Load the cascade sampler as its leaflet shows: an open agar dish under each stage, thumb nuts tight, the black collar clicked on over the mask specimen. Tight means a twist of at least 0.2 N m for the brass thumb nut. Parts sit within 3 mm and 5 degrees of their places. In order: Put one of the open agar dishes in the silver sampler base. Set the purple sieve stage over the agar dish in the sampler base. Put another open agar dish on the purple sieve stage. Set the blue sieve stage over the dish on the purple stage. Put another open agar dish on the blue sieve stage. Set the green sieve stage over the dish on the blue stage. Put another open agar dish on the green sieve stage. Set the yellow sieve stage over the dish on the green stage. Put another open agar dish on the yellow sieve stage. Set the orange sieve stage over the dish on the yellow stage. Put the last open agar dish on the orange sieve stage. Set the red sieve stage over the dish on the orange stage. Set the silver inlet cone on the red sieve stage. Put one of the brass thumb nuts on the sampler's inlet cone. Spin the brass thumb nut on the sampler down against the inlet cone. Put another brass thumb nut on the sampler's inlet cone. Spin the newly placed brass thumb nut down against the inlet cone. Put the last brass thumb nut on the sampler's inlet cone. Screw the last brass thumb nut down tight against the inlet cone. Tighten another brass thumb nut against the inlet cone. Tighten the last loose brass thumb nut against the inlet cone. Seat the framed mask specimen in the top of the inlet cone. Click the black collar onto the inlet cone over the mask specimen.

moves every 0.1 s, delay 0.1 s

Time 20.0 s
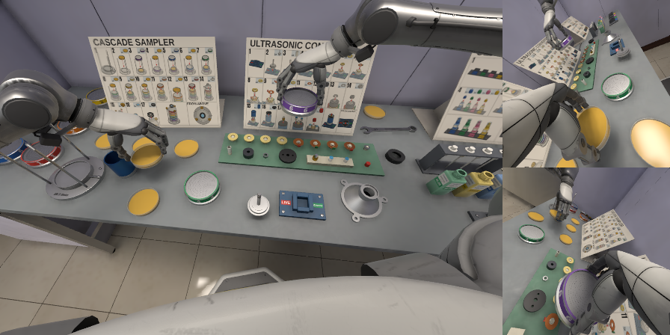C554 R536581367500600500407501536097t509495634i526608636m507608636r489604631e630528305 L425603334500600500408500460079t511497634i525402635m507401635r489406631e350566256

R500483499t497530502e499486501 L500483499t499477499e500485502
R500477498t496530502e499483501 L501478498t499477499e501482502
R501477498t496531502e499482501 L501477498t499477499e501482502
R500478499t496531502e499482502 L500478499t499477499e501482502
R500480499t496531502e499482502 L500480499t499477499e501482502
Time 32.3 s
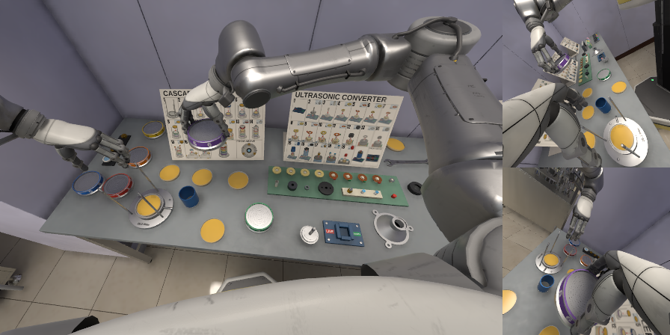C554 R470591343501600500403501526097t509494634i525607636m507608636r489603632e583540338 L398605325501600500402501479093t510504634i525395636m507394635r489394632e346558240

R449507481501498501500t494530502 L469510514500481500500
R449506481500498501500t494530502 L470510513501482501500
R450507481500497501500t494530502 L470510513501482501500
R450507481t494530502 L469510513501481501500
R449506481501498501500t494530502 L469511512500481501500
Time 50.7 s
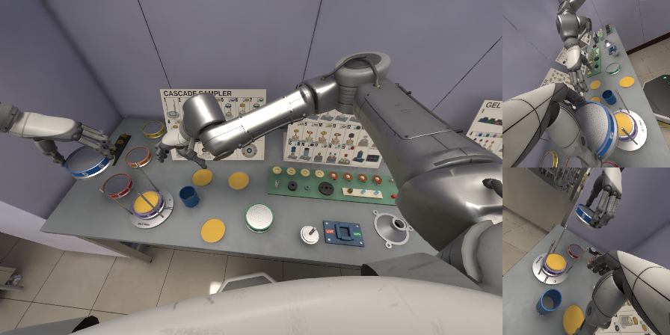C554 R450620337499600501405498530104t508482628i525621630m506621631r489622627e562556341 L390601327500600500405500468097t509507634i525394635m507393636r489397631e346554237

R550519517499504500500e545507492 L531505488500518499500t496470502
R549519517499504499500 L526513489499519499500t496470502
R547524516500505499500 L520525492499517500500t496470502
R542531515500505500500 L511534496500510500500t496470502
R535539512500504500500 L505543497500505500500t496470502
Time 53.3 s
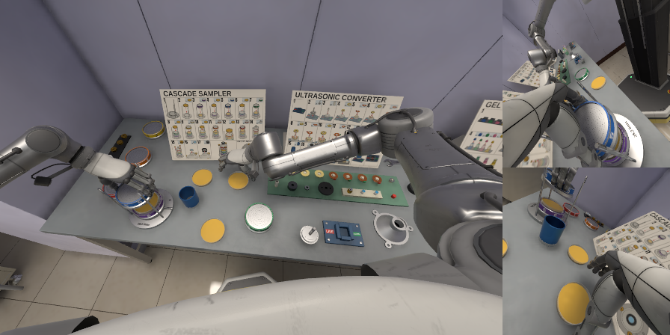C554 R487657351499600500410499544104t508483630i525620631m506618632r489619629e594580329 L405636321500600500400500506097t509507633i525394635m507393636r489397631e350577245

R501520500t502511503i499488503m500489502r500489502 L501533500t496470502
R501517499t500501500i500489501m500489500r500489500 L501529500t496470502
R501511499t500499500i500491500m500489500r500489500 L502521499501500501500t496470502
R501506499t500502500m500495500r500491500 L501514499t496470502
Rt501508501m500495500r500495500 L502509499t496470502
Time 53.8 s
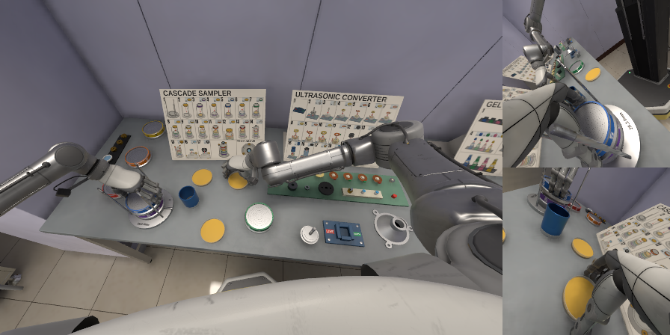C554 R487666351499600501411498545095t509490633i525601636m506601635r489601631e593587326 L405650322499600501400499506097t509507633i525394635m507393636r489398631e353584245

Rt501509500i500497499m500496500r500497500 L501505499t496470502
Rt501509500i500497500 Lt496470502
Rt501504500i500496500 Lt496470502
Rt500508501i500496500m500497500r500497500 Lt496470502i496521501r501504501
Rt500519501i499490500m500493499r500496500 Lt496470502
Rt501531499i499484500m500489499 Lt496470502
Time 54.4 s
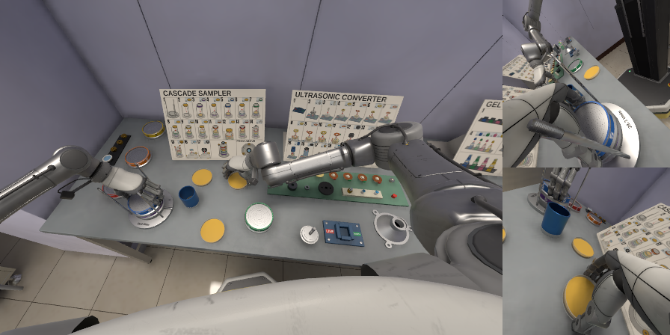C554 R487666352498600501411498545081t510501634i525597635m506598635r489595631e593588325 L405652322499600501400499506097t509507633i525395635m507393636r489398631e353586245

Rt501531499i499484500 Lt496471502r501503500
Rt501531498i499482500m500487499r500498500 Lt496470502r502502500
Rt501531498 Lt496475503i498517502m501508501r501502500
Rt501531498 L501499499t498489502i499507501m500503500r500501500
Rt501531498 L501499498t500500501i500499500m500499500r499500500
Rt501531498r500496500 Lt500500501r500499500
Rt501531498 Lt500499500i500499500m500499500
Rt501531498m500487499 Lt500499500m500499500r501499500
Rt501532498 Lt500501500i500498500m500498500r500497500
Rt501532498 Lt499504498i499494499m500495499r500494500
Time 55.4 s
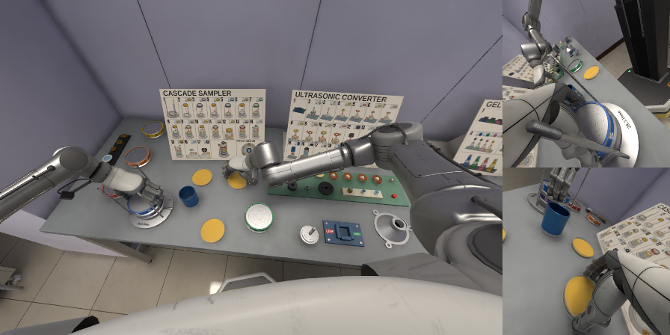C554 R487666352498600501411498545078t511502634i526596636m506597635r489591632e593588325 L405652322499600501400499506103t509510633i525392635m507391635r489396631e353585245

Rt501532498 Li500494499m500495499r500490499
Rt501532498r500497500 Lt500502499
Rt501532498 Lt500499501r499496499
Rt500532498
Rt500532498i498483499 L501499500
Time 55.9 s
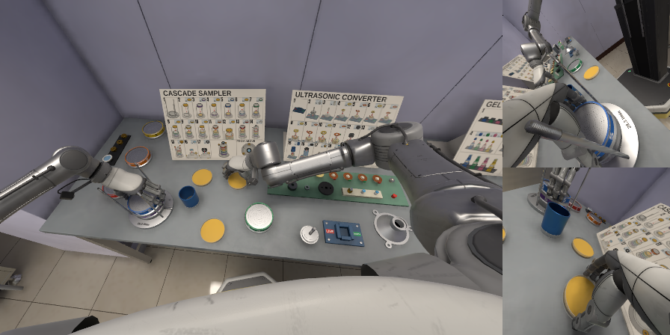C554 R487666352498600501411498545078t511502634i526596636m506597635r489591632e593588325 L405652321499600501400499506104t508514631i525386634m507386634r489386631e353585245

Rt500532498
Rt500532498
Rt500532498
Rt500532498
R502495499t500532498 L501495499
R502485499t500532498e500486506 L501484499
R501473499t500532498 L501470499
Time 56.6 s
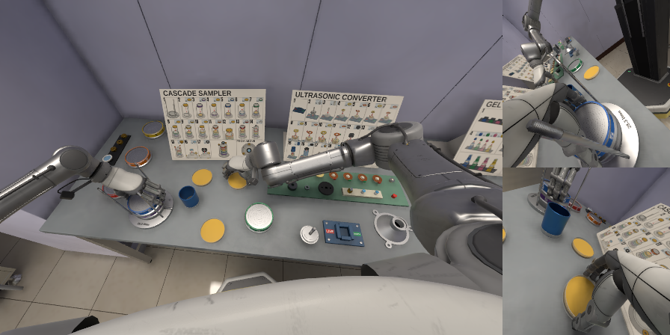C554 R487666351498600501411498545078t511502634i526596636m506597635r489591632e593587325 L405652322499600501400499506104t508512632i525386634m507386634r488386630e353585245

R499460499500499500500t500532498r500499500 L501456499
R497450498499497500500t500532498 L501446499
R492447496499496500500t500532498 L501443499
R484450493500496500500t500532498 L501443500
R475455489500496500500t500532498e478466516 L501443500499498499500
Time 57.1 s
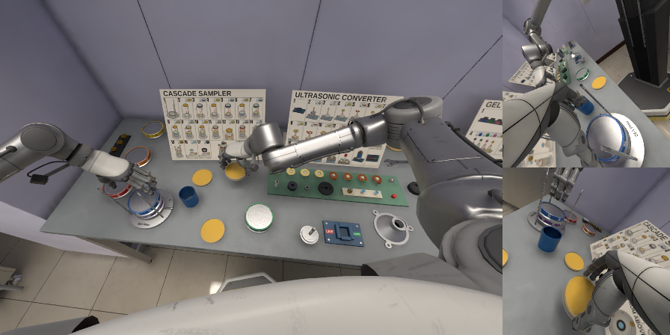C554 R485645351498600501409498542078t511502634i526596636m506597635r489590632e594572331 L405629322498600502400498506104t508512632i525386634m507386634r488386630e349573245

R468461486500496500500t500532498e471471516 L496447500500494499500
R462467485500496500500t500532498e463479515 L484455499500489499500
R457473482499496500500t500532498e459486513 L470468498499485499500
R455478481499496500500t499532498 L456484497499483499500
R454481481500496500500t499532498 L448495496499482500500
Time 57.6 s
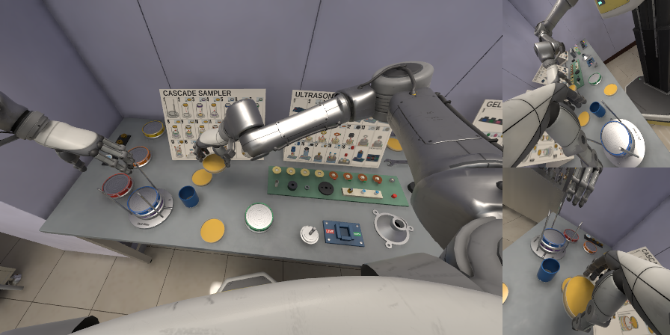C554 R467625344498600501406498535078t511502634i526596636m506597635r489590632e579558339 L398604322499600502400499491104t508512632i525386634m507386634r488386630e346558240

R454482482501496500500t499532498r501499500 L445499494499482500500
R454482482501496501500t499532498 L446499492500483500500e499477476
R455482481500496501500t499532497 L446499490500483500500e500476480
R455481481500496501500t499532497 L446498489500483501500
R455481481500496501500t499532498 L448498487500483501500
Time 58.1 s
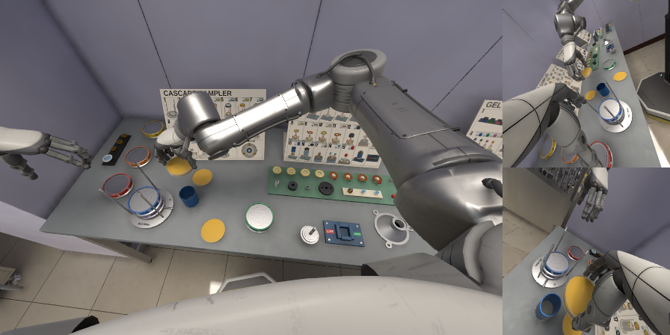C554 R442617335499600500404499528078t511502634i526596636m506597635r490590632e555554342 L369603319501600500409501460104t508512632i525386634m507386634r488386630e345545225

R454482481500496500500t499531498e450486493 L452499487499484500500
R454482482501496500500t499530498e451484491 L463499489499488500500
R454484482501496501500t499529499i498484500e453487488 L476499492500492501500
R456492481500496501500t499529499m500488499 L490500495500496501500
R462502485500496501500t499528499i498485500
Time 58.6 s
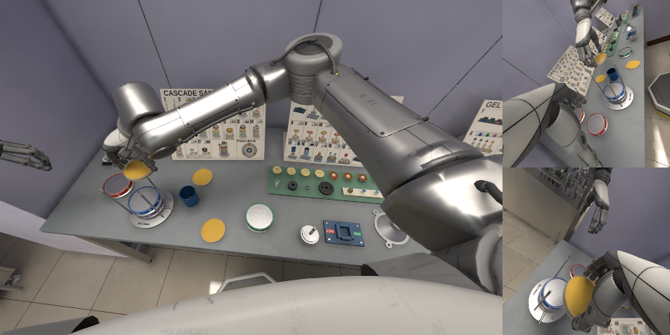C554 R417608326499600500402499520078t511502634i526596636m506597635r490590632e530547338 L347604314501600500421501438104t508512632i525386634m507386634r488386630e347536219

R479526490t499531498i498483499
R493541496501499502500t499532498
R500548499t499532498
R502544500t499532498
R502535499t499531498e498523495
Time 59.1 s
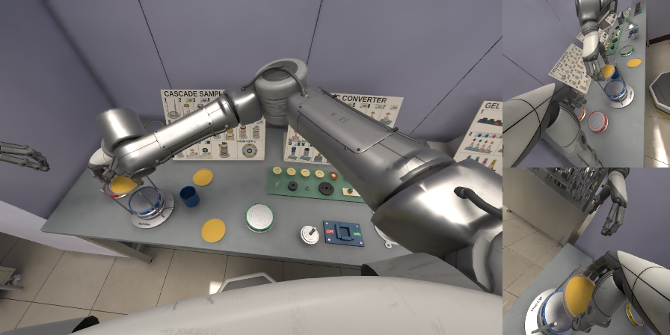C554 R405622322498600500401498516078t511502634i525596636m506597635r490590632e518558333 L346604314500600500422500437104t508512632i525386634m507386634r488386630e347536219

R502523499t499531498e496515496
R502510499500500500500t499531498i498484499 L501498498
R502502499t499530498
R502499499t499530498
Rt499530499i498485500m501488499
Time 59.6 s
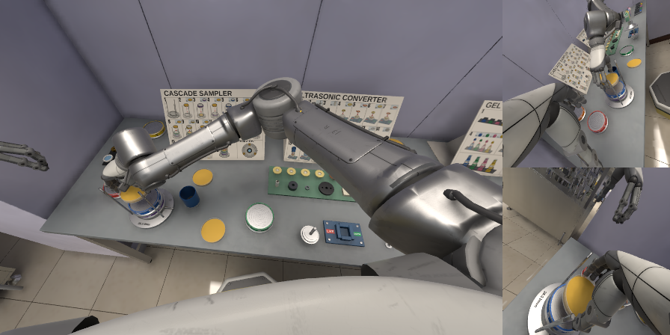C554 R405633322498600500401498516078t511502634i525596635m506597635r490590632e518565332 L346604314500600500422500437104t508512632i525386634m507386634r488386630e347535219

Rt498529499m501489499
Rt498528499
Rt499531498i498483499m500488498
Rt499532497
Rt499532497 L502499498
Rt499531498m500488499
Rt498529499i498484500
Rt498526499i498486500m500489499
Rt498525499
Rt498526499
R501508499t498526499
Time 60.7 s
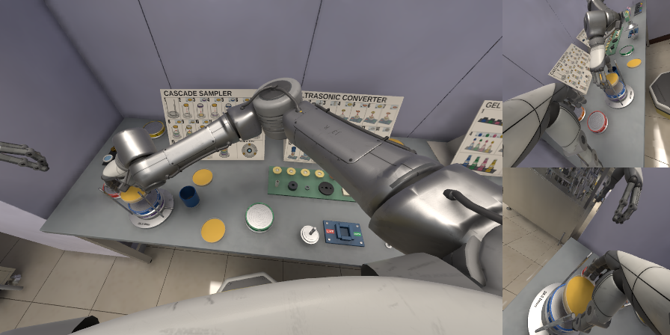C554 R405633321498600500401498516079t511502634i525596636m507597635r490590632e518565332 L346604314500600500422500438104t508512632i525386634m507386634r488386630e347535218

R501519499t498526499
R501526499t498526499
R501527500t498526499
R501521499t498526499
R501513498501500500500t498526499
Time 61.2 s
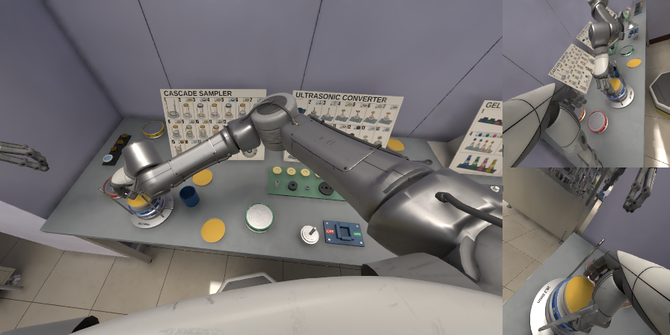C554 R405643322498600500401498516079t511502634i525596636m507597635r490590632e517572330 L346604314500600500422500438104t508512632i525386634m507386634r488386630e347535218

R502507499t498526499
Rt498526499
Rt498526499
Rt498526499
Rt498522500i499488500m500491499
Rt499509500i499495500m500496500r500499500
Rt500499500i500501500m500501500r500501500
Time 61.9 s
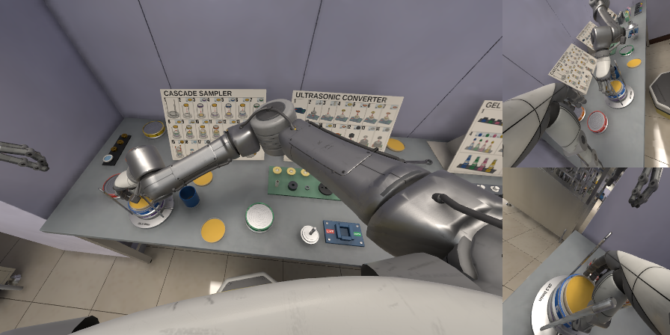C554 R405647321499600501401498516079t511502634i525596636m507597635r490590632e517575328 L346604314500600500422500438104t508512632i525386634m507386634r488386630e347535218

hold
Ri500501500m500501500r500502500
Rt500500501i500501500m500501500
Rt500499500i500502500m500502500r500503500
Rt499495500i500507500m500507500r500507500
Rt499496500i500507500r500510500
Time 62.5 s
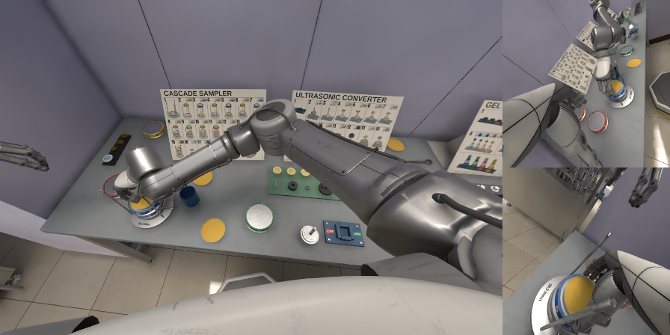C554 R405647321499600501401498516084t510499634i525598636m507599635r490593632e517575328 L346604314500600500422500438104t508512632i525386634m507386634r488386630e347535218

Rt500498500r499511500
Rt500501500
hold
Rt500501500
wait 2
R501487499 Lt500502499i500498499m500498499r500497499
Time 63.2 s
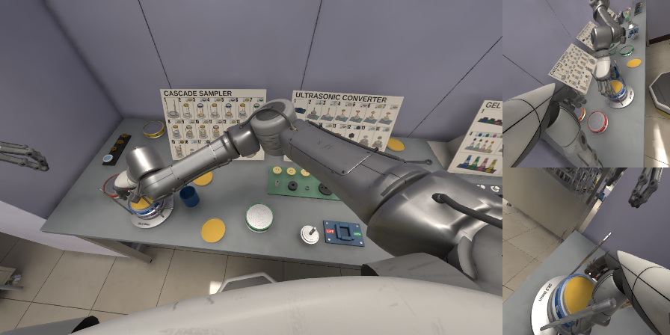C554 R405647322499600501401498516093t510497634i525605636m507606636r489606632e517575328 L346604314500600500422500438104t508512632i525386634m507386634r488386630e347535218

R501473499e499478506 Lt499505497i500495497m500494497r500494497
R502458499 Lt499509495i500492495m500491495r500491495
R502448499 Lt499511494i500490493m500490493r500491494
R501443499 Lt499510495i500490493m500491493r500491493
R501442499 Lm500494496
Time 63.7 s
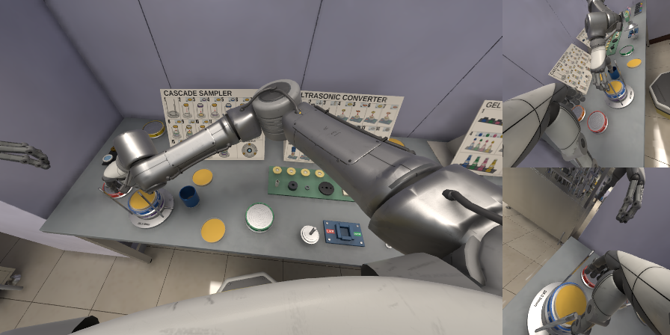C554 R405631322498600501401498517093t510497634i525605636m507606636r489606632e518564332 L346603314500600500422500438104t508520628i525378629m507377629r488377625e347535218

R502442499e500456504
R504442500499501499500 L503499499
R511444503499502499500 L513500502500501500500
R519447505500502500500 L525502506500502500500
R531454509500502500500 L533503509500502501500
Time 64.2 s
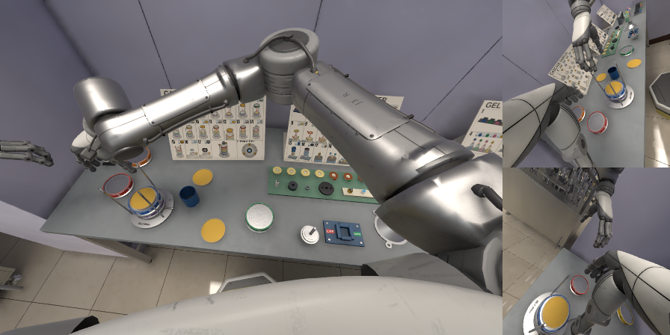C554 R406604322499600500402499517093t510497634i525605636m507606635r489606632e521542335 L347604314500600500422500438104t507524626i525371624m507371625r488371621e347536219

R540462513500502499500 L537504511500502500500
R547473516500502499500e541479509 L543506512501503500500
R551484517499502499500e548487509 L550507513501504500500
R554492517499502499500e550493507 L553508513501504500500
R555497518500502499500e552498505 L554508513501504500500
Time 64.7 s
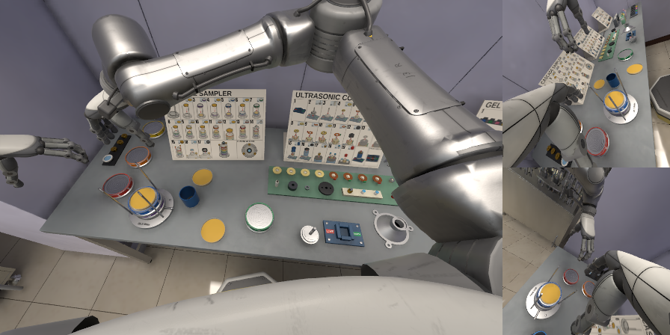C554 R427584329499600501402498522093t510497634i525605636m507606635r489606632e541530340 L369607321500600499419500442104t507524626i525371624m507371625r488371621e345543223

R556500519500502499500e552499502 L555508511501504500500
R555501519499502499500 L555508510501504499500
R555501518499502499500 L555508508501504499500
R556501518500502499500 L555508507500504500500
R556501518500503499500 L555508506500504500500
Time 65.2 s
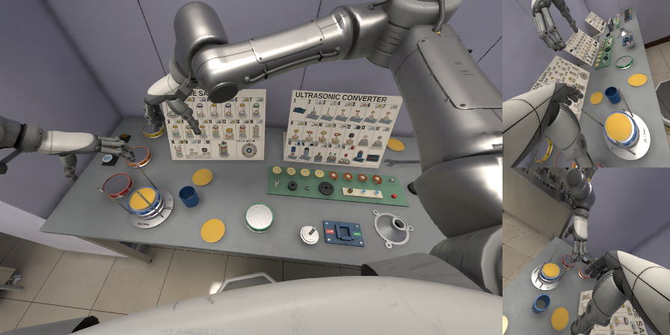C554 R453583338499600501403499525093t510497634i525605636m507606635r489606632e570529340 L394612326500600500415500448104t507524626i525371624m507371625r488371621e345556234

R556501518e549497486 L555509505501504499500
R555500519499502499500e548496483 L555509503501503499500
R555500518499502499500e547496480 L555509501501503500500
R555501518499502499500e544496478 L556509499501504500500
R555500518500503499500e542496476 L556508498501504500500
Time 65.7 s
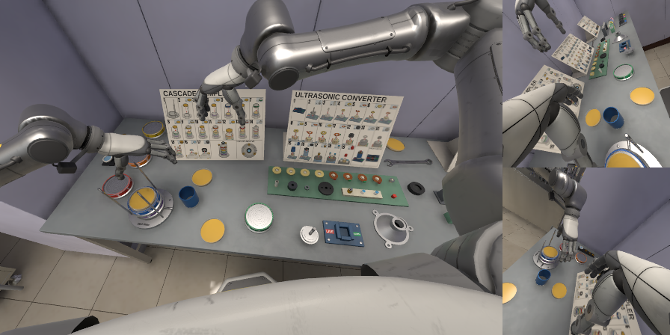C554 R484583348499600500404499529093t510497634i525605636m507606635r489606632e597528331 L426618329500600499411499454104t507524626i525371624m507371625r488371621e350572250

R555500518e540496474 L555509496501504499500
R555500518500502499500 L555509495500504499500
R554499518500502499500 L554509493500504500500
R553499518500503500500 L554509491501504500500
R553499518 L554509488501504499500
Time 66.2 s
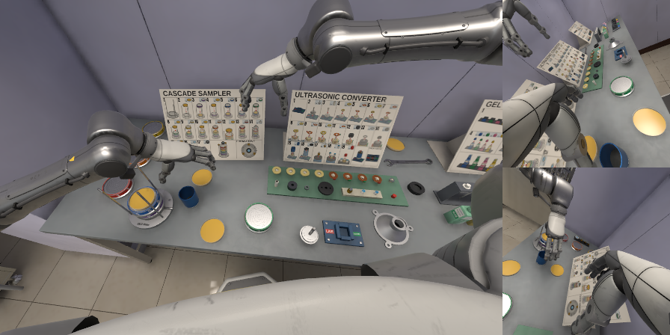C554 R510583357500600501405499532093t510497634i525605636m507606635r489606632e619526316 L452622328500600499409500460104t507524626i525371624m507371625r488371621e362588268

R551499516499502499500 L553508486500504499500
R541499513 L552509485500504500500
R529500509500502499500e508496489 L552510483501504500500
R514499504e503496495 L551509481501504499500
R504498500 L549510479500504499500
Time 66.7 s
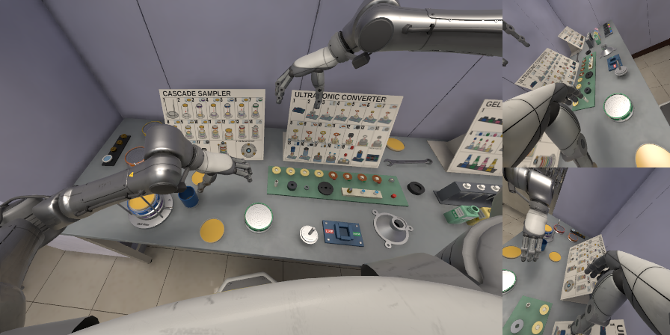C554 R536583366499600500407499536093t510497634i525605636m507606635r489606632e629525304 L483628320499600500406499467104t507524626i525371624m507371625r488371621e381602282

L545517479500504500500
L540526481501504500500
L530537485501504499500
L518544490500504499500
L507540495
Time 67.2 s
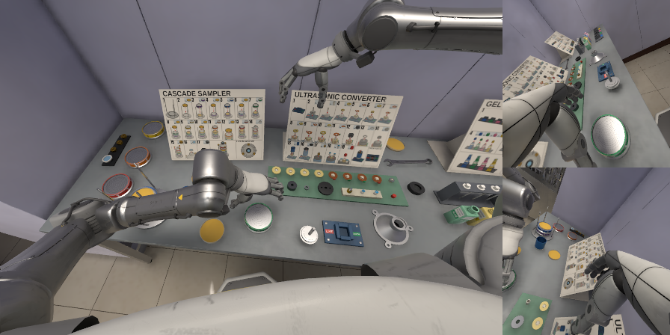C554 R538583367500600500407500537093t510497634i525605636m507606635r489606632e629525304 L506640311499600500403499474104t507524626i525371624m507371625r488371621e400615285

L500529498
L498516499501500499500
hold
hold
hold
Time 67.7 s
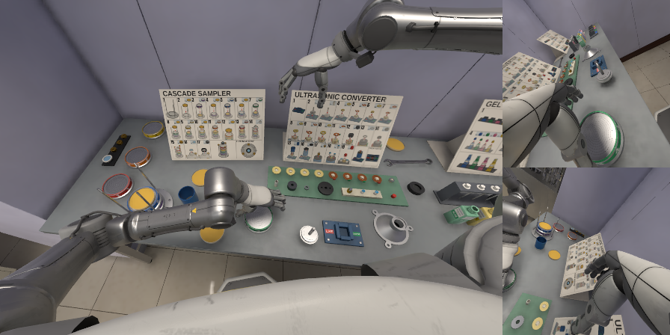C554 R538583367500600500407500537093t510497634i525605636m507606635r489606632e630525304 L508653310500600500403500476104t507524626i525371624m507371625r488371621e402620279

hold
hold
R497499499 L497500499
hold
hold
R499499498 L499499500
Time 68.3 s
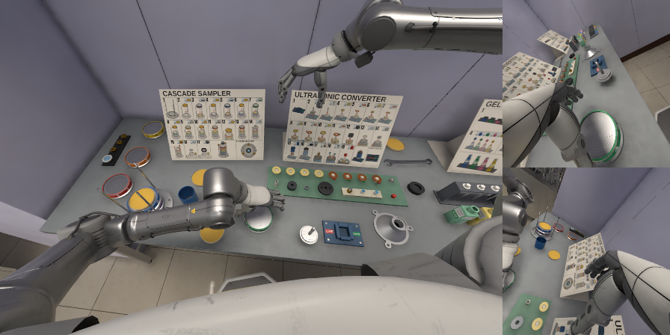C554 R537583367500600500407500537093t510497634i525605636m507606635r489606632e629525304 L507654310500600500403500476104t507524626i525371624m507371625r488371621e401620279

R499499498
Lt500502499m500501500r500499500
L499505499t501496501i500504503m500505503r500503503
L498513500t501492503i500508505m500508505r500506505
L498518500t501490505i500510507m500510507r500510507
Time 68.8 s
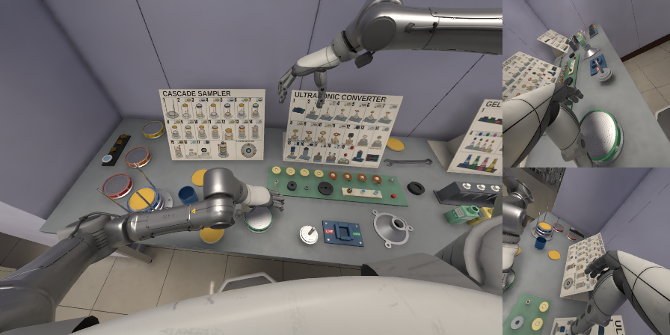C554 R537583367500600500407500537093t510497634i525605636m507606635r489606632e629525304 L507655310500600500403500476104t507522627i525373626m507374627r488372622e401620279

L499520499t501489506i500511507m500511507r500511507
L499518498t501494504i500511506m500511505r500511506
L499513499500500500500t500500499i500511504m500511503r500511503
L499507499t500501499i500511502m500511501r500511501
Lt500498501i500506500m500501500r500506500
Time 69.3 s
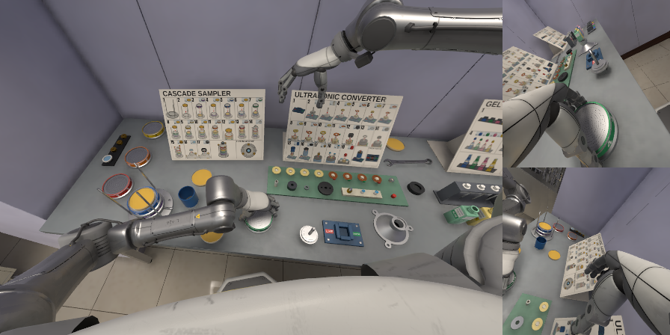C554 R537583367500600500407500537093t510497634i525605636m507606635r489606632e629525304 L507664311500600500403500476104t509512632i525390635m507391635r488389631e401623275

Lt501494502i500498500m500497500r500505500
Lt501490502
Lt500494501i500506501m500505500r500505500
Lt499485502i499516501m500510500
Lt500474503i499523502m500513500r500503500
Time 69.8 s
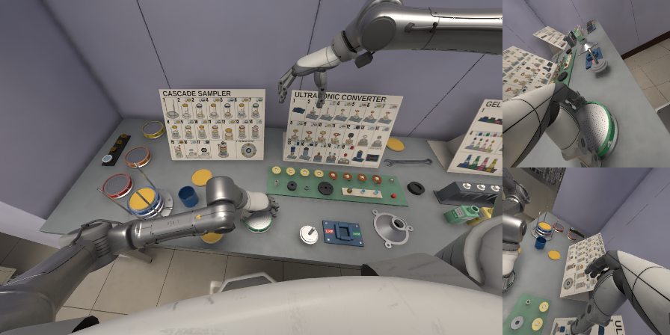C554 R537583367500600500407500537093t510497634i525605636m507606635r489606632e629525304 L507665310500600500403500476099t509508633i525393636m507392635r488397631e401623275

Lt500469502i499518501m500509500
Lt501465504i499521501m500512500r500502500
Lt500466504r500506501
Lt500466504
L500493499t500466504
L499482499t501466504r500504500
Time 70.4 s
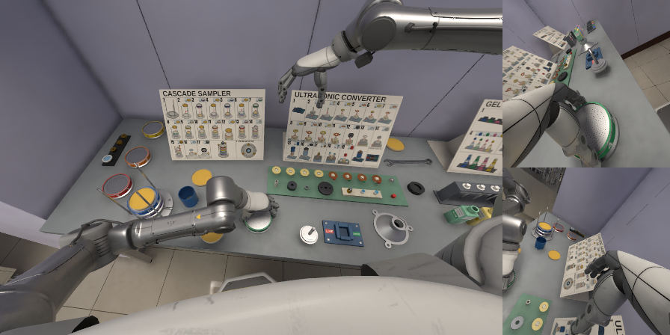C554 R537583367500600500407500537093t510497634i525605636m507606635r489606632e629525304 L507664311500600500403500476097t509509633i526396636m507394635r488399631e401623275

L499467500500498500500t501466504r500503500
L499452500500494500500t501465504
L498446500500489500500t501465504
L494444502500485500500t501466504
L487449508500483500500t501466504
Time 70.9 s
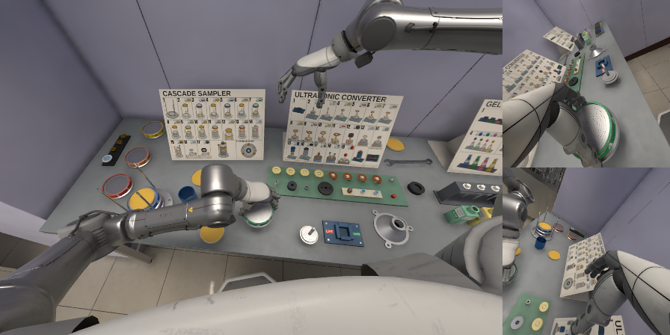C554 R537583367500600500407500537093t510497634i525605636m507606635r489606632e629525304 L506646311500600500405500468098t509509633i526396636m507394635r488399631e402619280

L478455516500482500500t501466504
L468465522500482500500t501466504
L461474526500482500500t501466504r501504500
L457480527500483500500t501466504
L455481526500483501500t501466504
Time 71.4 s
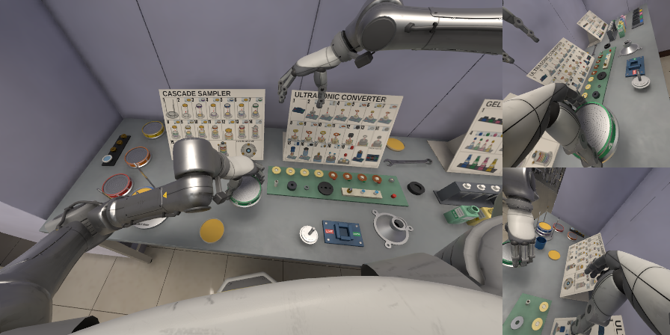C554 R537583367500600500407500537093t510497634i525605636m507606635r489606632e629525304 L494625320500600500421500439098t509509633i526396636m507394635r489399631e397613284

L453481524500482501500t501466504e478489492
L453482523501482501500t501466504e479490491
L452482521501482501500t501466504
L451482520500482501500t501466504
L451483519500483500500t501466504i497520501
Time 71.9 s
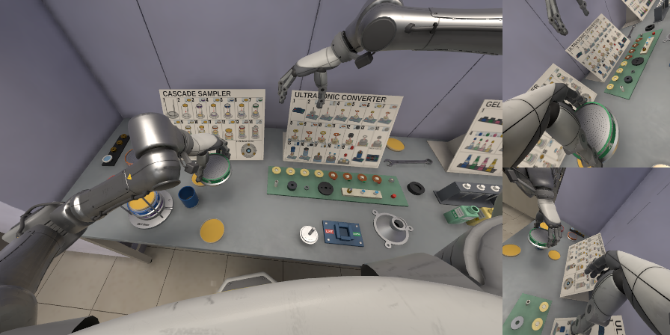C554 R537583367500600500407500537093t510497634i525605636m507606635r489606632e629525304 L469616334500600500445500417098t509509633i526396636m507394635r489399631e384607279

L451483518500483500500t501466504
L450482516500482501500t502466504
L450482515500482501500t502466504
L451483514501483501500t502466504
L452483512501483501500t502466504r500504500
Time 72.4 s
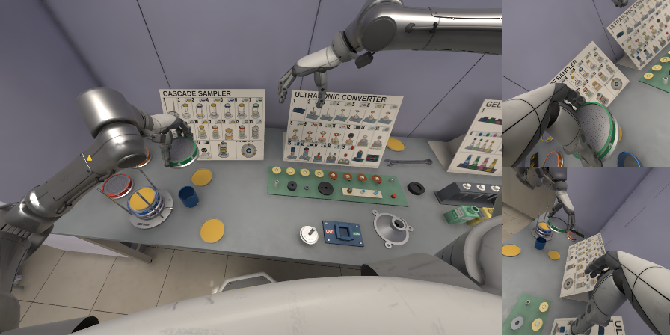C554 R537583367500600500407500537093t510497634i525605636m507606635r489606632e630525304 L443607344501600499474499403098t509509633i525396636m507394635r489399631e373599274

L458485509500485501500t502466504
L468488507500489501500t502466504
L481493504500493501500t502466504
L492496501t502466504
Lt502466504
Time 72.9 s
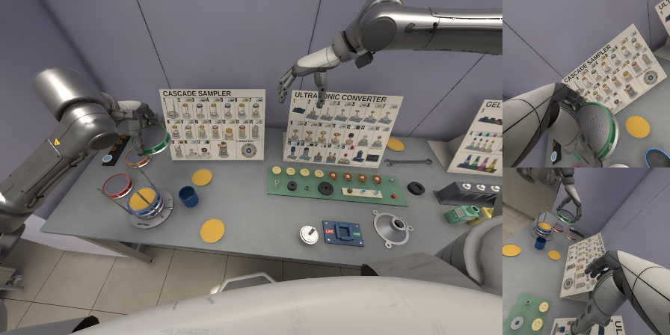C554 R537583367500600500407500537093t510497634i525605636m507606635r489606632e630525304 L424601349500600499497499400098t509509633i525396636m506394635r489400631e367594270

Lt502466504
L500499499501500500500t502466504
L500499499t502466504
Lt502466504
Lt502466504 B500494500
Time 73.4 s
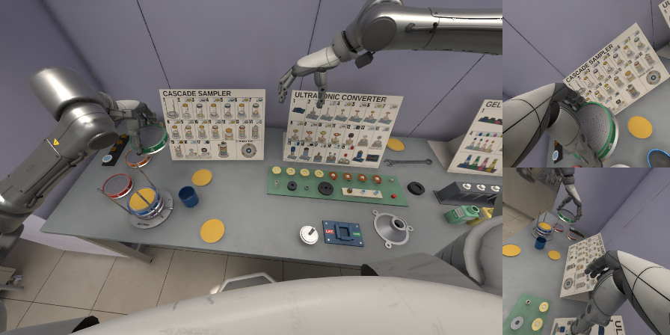C554 R537583367500600500407500537093t510497634i525605636m507606635r489606632e630525304 L423601349500600500498500400098t509509633i525396636m507394635r489400631e367594270

Lt502466504 B500484500
Lt502466504 B499473500
Lt501466504 B499463500
Lt501466504 B499453500
Lt501466504 B499446500
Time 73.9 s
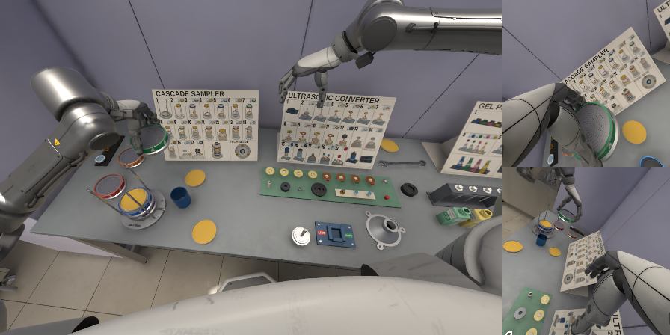C554 R538583367500600500407500537093t510497634i525605636m507606635r489606632e632525304 L424601349500600500498500400098t509509633i525396636m506394635r489400631e369594270

Lt501466504 B498440500
Lt501466504 B498436500
Lt501466504 B499432500
Lt501466504 B499432500
Lt501466504 B498434500
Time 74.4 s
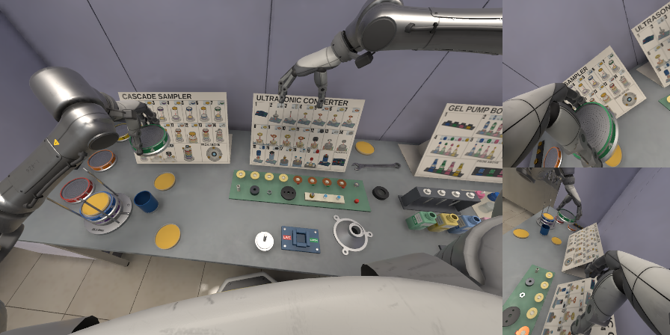C554 R537583367500600500407500537093t510497634i525605636m507606635r489606632e630525304 L424601349500600500498500400098t509509633i525396636m507394635r489400631e368594270

Lt501466504 B498436500
Lt501466504 B499442500
Lt501466504 B499448500
Lt501466504 B499456500
Lt501466504 B499464500
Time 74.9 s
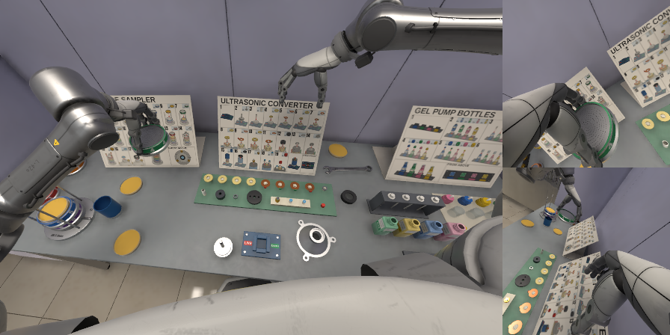C554 R537583367500600500407500537093t510497634i525605636m507606635r489606632e631525304 L423601349500600500498500400098t509509633i525396636m507394635r489400631e369594270

Lt501466504 B499475500
Lt501466504 B499486500
Lt501466504
Lt501466504
Lt501466504
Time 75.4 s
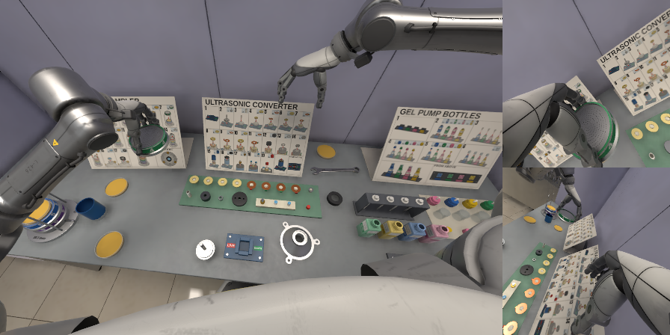C554 R537583366500600500407500537093t510497634i525605636m507606635r489606632e628525304 L423601349500600500498500400098t509509633i525396636m507394635r489400631e366594269

Lt501467504
Lt501467504
Lt501467504
Lt501467504
Lt501467504
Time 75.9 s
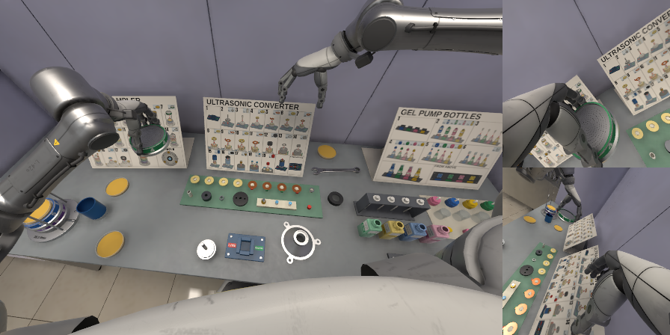C554 R537583367500600500407500537093t510497634i525605636m507606635r489606632e629525304 L423601349500600500498500400098t509509633i525396636m507394635r489400631e367594270

Lt501467504
Lt501467504
R501499499t500498500i499502500m500502500r500502500 L499499498t501467504
R510499503t499495500i499506500m500505500r500506500 L492499495500499500500t501467504
R520499508i500505500 L481498492500497500500t501467504m501512500
